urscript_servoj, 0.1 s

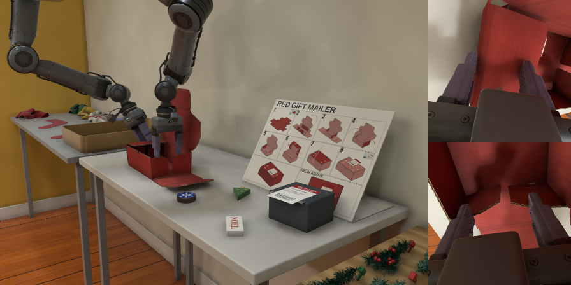R joints 51 23 -106 82 -53 -31 57, 338 -108 88, -1 0 -100, 100 -4 -1, 72. L joints -16 2 -4 90 -33 -46 36, 360 107 90, 31 -39 -87, -3 -92 40, 56. Torso joints 753. Base. Camera -269 -1239 392, 57 80 -21, 82 -58 0
servoj([0.8937, 0.3954, -1.8463, 1.4343, -0.9270, -0.5333, 0.9889]) # right
rq_move(61) # right
servoj([-0.2879, 0.0363, -0.0782, 1.5655, -0.5701, -0.8091, 0.6343]) # left
rq_move(103) # left
set_torso([0.753])
set_base([0.000, 0.000, 0.0000])

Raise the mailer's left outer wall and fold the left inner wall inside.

servoj([0.8801, 0.3949, -1.8594, 1.4260, -0.8976, -0.5429, 0.9747]) # right
rq_move(59) # right
servoj([-0.2753, 0.0751, -0.2962, 1.5976, -0.2085, -0.9003, 0.5112]) # left
rq_move(104) # left
set_base([0.000, 0.000, 0.0001])
